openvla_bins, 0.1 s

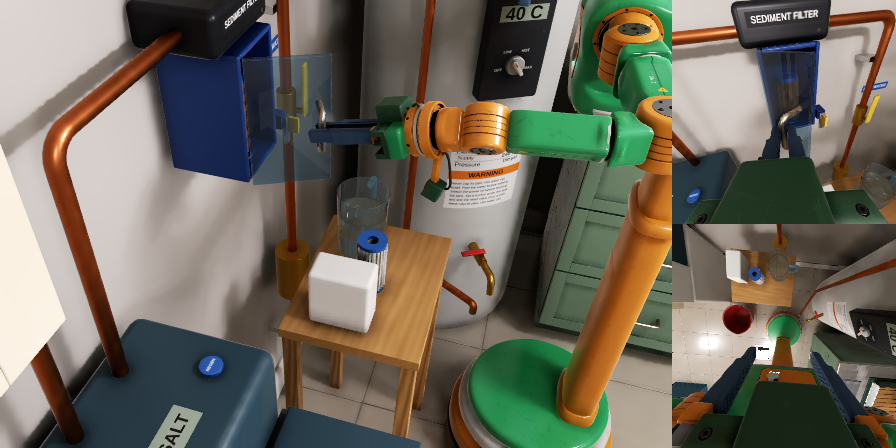R 311 -383 1058, -1 77 64, 29 -61 74, 80. L -19 -124 882, -85 -6 53, 47 -55 69, 10. Camera 1593, 1 -77 -64

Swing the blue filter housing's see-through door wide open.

128 128 128 128 128 128 255 122 135 119 128 128 128 0
